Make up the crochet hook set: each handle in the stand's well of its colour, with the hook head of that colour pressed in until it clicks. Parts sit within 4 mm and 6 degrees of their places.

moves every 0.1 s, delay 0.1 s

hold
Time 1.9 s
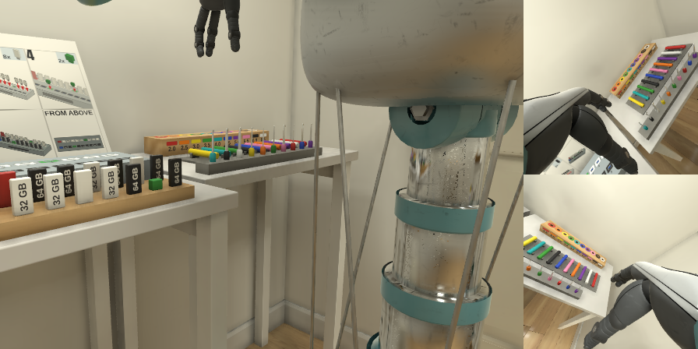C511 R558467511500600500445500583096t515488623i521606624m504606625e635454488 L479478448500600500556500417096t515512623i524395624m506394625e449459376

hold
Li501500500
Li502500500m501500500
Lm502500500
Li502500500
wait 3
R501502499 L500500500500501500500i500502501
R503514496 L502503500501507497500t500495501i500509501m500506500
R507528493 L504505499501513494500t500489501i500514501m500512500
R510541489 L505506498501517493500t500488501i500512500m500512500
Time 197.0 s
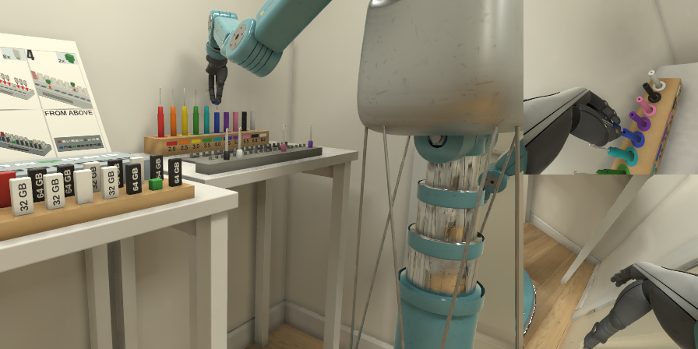C511 R633596529500600501440499580096t515488623i521606624m504606625e674489479 L467502557499600503536503407004t515463624i524444625m506443625e495475467

L500503499
L500505499
L500506500
L500506500
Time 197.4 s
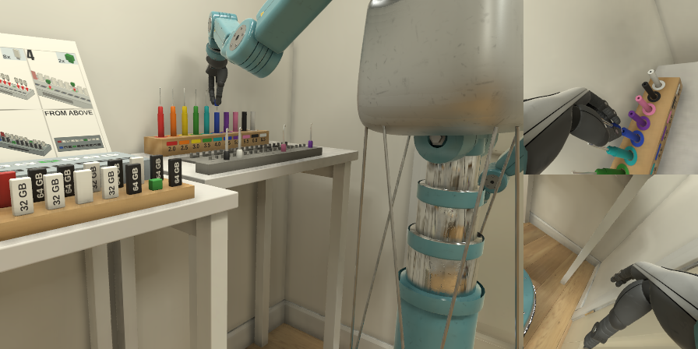C511 R633596529500600501440499580096t515488623i521606624m504606625e674489479 L467503557499600503536503407004t515463624i524444625m506443625e495476467

L500505500
L500503500
hold
hold
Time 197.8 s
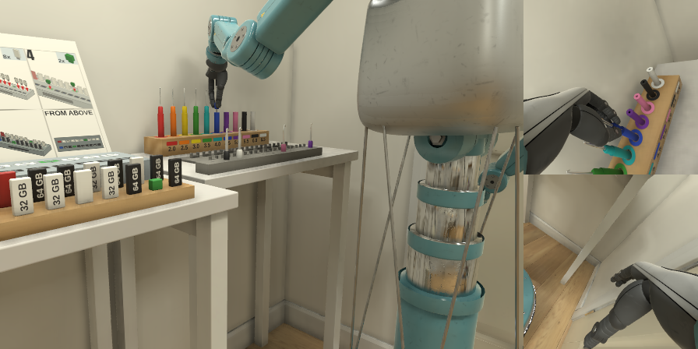C511 R633596529500600501440499580096t515488623i521606624m504606625e674489479 L466505557499600503536503407004t515463624i524444625m506443625e496477467

L501504500t500491497i499504499m500506498
L501507500t500497499i500501499m500502499
L500506500t500501500i500499500m500499500
L500501500t500501500i500499500m500499500
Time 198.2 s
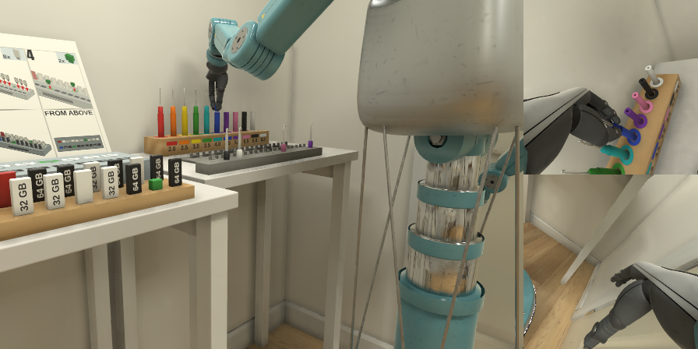C511 R633596529500600501440499580096t515488623i521606624m504606625e674489479 L467507557499600503536503407005t515463624i524444625m507443625e496477466

L500494499t500502500i500498500m500498500
L500488499t500502500i500498500m500498500
L500490499i500498500
L500496500
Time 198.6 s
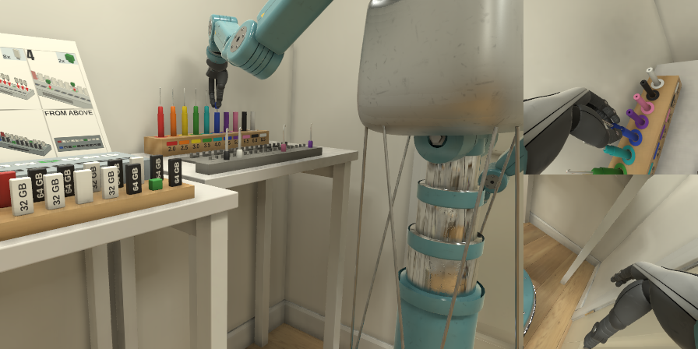C511 R633596529500600501440499580096t515488623i521606624m504606625e674489479 L467504557499600503535503407010t515466624i524441625m507440626e496477466

Lt500501500i500498500m500499500
hold
hold
L500501500t500496500i500504500m500506499
Lm500506499
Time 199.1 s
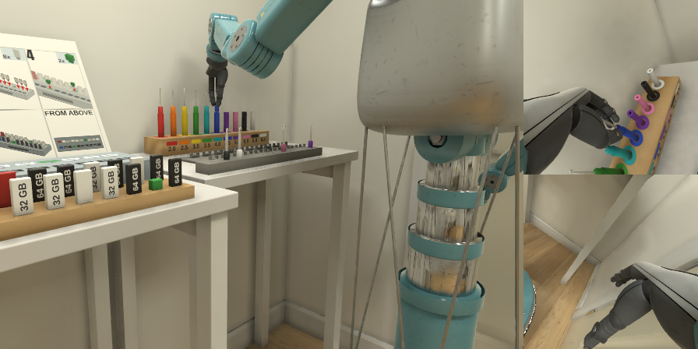C511 R633596529500600501440499580096t515488623i521606624m504606625e674489479 L467504557499600503536503407012t515467624i524439625m507439626e495476467

Li500505500m500505500
L500502499t500496500i500505500m500504500
L501509498i500505500m500504500
L501515498t500496500i500505500m500505500
